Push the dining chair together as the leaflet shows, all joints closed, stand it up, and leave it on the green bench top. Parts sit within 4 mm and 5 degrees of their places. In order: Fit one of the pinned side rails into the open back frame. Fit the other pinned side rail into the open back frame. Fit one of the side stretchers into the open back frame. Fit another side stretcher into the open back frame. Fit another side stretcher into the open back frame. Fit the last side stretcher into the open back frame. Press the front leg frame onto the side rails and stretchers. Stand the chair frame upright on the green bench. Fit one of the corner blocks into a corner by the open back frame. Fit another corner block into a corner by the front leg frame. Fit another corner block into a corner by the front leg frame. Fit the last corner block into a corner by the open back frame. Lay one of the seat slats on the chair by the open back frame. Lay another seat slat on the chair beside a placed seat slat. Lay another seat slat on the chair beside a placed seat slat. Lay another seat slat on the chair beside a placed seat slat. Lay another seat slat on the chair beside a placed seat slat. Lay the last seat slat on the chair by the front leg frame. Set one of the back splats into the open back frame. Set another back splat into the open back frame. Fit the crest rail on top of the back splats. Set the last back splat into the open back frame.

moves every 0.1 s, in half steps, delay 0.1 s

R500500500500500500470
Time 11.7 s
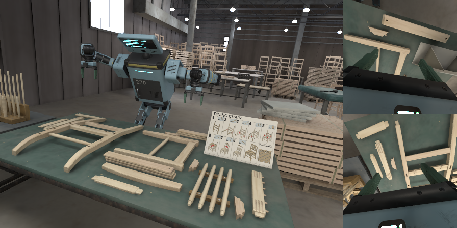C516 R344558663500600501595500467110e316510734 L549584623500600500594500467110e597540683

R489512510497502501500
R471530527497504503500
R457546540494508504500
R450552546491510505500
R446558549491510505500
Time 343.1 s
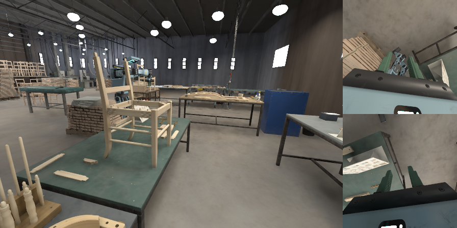C514 R401546923501600499533500594043e353487861 L387533999500600500550500413043e336497999

B499465500
B500465500
B500466500
B500469500
B500473500
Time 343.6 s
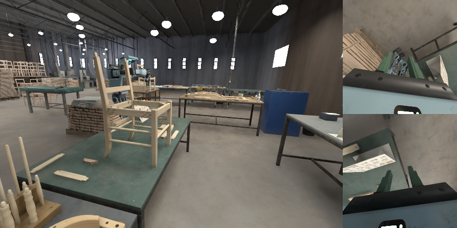C514 R397546905501600500533500594043e349488843 L382533999500600500550500413043e332497999

B500478500
B500483500
B500490500
B500495500
B500496500
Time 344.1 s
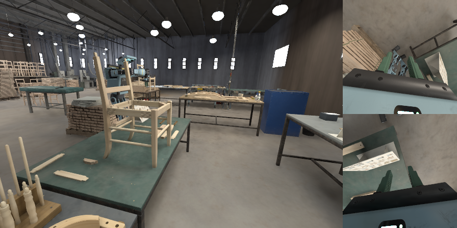C514 R394546896501600500533500594043e347488835 L380533999500600500550500413043e330497999

B500491500
B500484500
B500477500
B500471500
B500467500
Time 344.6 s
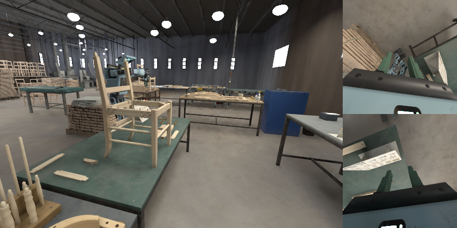C514 R392546889501600499533500594043e344487826 L378534998500600500550500413043e327497999

B500466499
B499466499
B500467500
B500469500
B500474500
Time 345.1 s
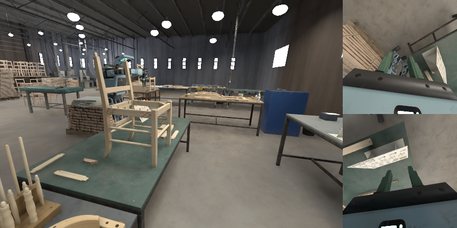C514 R387546871501600500533500594043e340487809 L373533980500600500549500413043e323497999

B500480500
B500486500
B500493500
B500497500
B500494500
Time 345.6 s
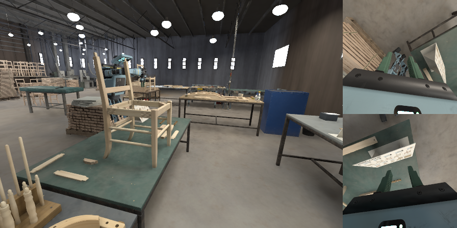C514 R385546863501600500533500594043e338488802 L371533972500600500549500413043e321497999

B500487500
B500480500
B500473500
B500469499
B500467499
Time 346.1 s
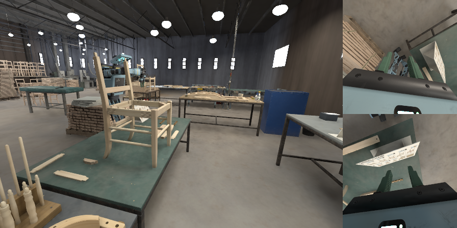C514 R383546854501600499533500594043e335487791 L369533963500600500549500413043e318497999

B500466500
B500465500
B500467500
B500470499
B500474500
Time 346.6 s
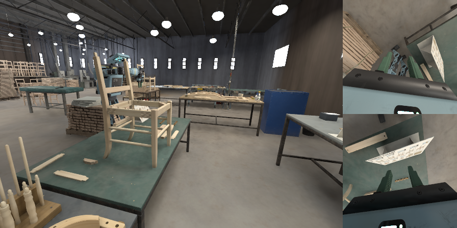C514 R378546836501600500533500594043e330487774 L364533945500600500549500413043e314497999

B500479500
B500486500
B500493500
B501497498
B503498493
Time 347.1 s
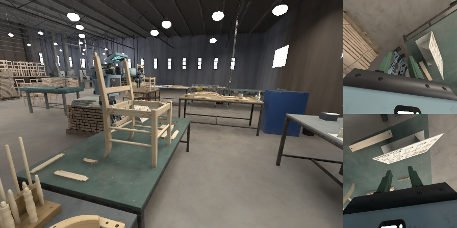C514 R376546828501600500533500594043e329488767 L362533937500600500549500413043e313497992

B505495486
B508491479
B511487472
B514484465
B517481458
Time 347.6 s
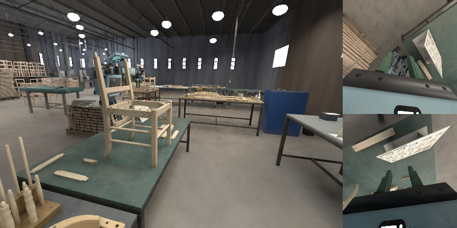C514 R377546815501600499540500592043e324487756 L371533925500600500543500410043e328497981

B519479452
B521476446
B523473441
B525471435
B527469430
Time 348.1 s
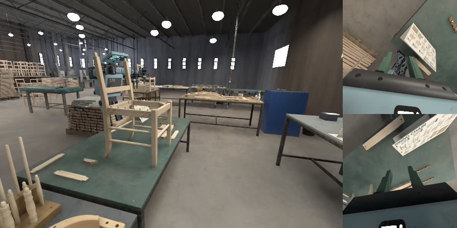C514 R374546778500600499557500582043e309487729 L389534887500600500524500403043e359497949

B528467427
B529465423
B530464421
B531463418
B531463417
